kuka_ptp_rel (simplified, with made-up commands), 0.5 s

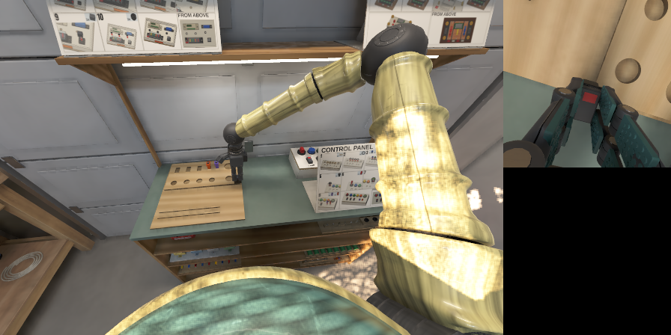R joints 120 22 45 108 -68 -53 -22, 692 -42 931, 0 1 -100, 100 -2 0, 21. Torso joints 667. Base. Head -10 44. Camera 131 -14 1520, 71 -12 -69, -17 -98 0

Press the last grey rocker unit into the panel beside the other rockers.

PTP_REL {A1 4.60, A2 8.00, A3 -5.00, A4 -0.94, A5 2.49, A6 -2.14, A7 8.91}
GRIP(9.4)
SET_torso({t1 0.9})
